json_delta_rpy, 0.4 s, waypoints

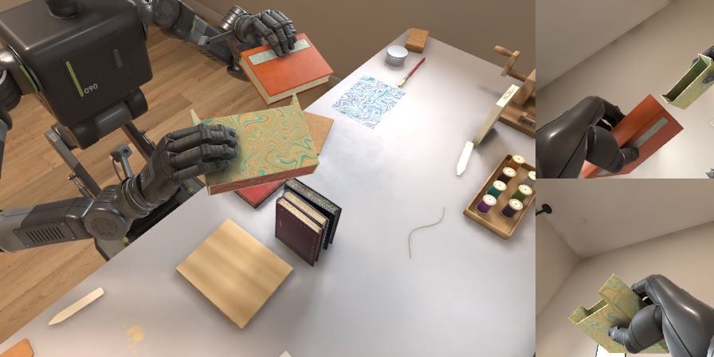R 631 -45 1192, 51 86 -3, 14 -5 99, 32, tips 20 21 124, 20 70 126, 4 68 125, -13 66 121, -27 65 109. L 485 230 1140, 94 -20 -28, -26 13 -96, 27, tips 17 -23 125, 22 -65 126, 5 -64 125, -13 -62 121, -28 -61 109. Camera 936 -276 1608, -42 44 -80, 73 69 0

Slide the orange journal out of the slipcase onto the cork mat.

{"right": {"position": {"x": 0.0, "y": -38.4, "z": 20.2}, "grip": 0.18, "thumb": {"thumb_x": -3.2, "thumb_y": 40.0, "thumb_z": -16.0}, "index": {"index_x": -0.1, "index_y": -22.6, "index_z": -7.1}, "middle": {"middle_x": -0.1, "middle_y": -8.6, "middle_z": -2.8}, "ring": {"ring_x": 0.5, "ring_y": -4.1, "ring_z": -1.3}, "little": {"little_x": 0.0, "little_y": -0.4, "little_z": -0.1}}, "left": {"position": {"x": -5.1, "y": 67.3, "z": -52.8}, "rotation": {"roll": 2.1, "pitch": 6.8, "yaw": 3.9}, "grip": 0.13, "thumb": {"thumb_x": 0.0, "thumb_y": -42.0, "thumb_z": -18.0}, "index": {"index_x": -1.9, "index_y": 23.7, "index_z": -9.1}, "middle": {"middle_x": 0.0, "middle_y": 9.0, "middle_z": -4.0}, "ring": {"ring_x": 1.0, "ring_y": 5.8, "ring_z": -2.4}, "little": {"little_x": 0.5, "little_y": 0.8, "little_z": -0.5}}}
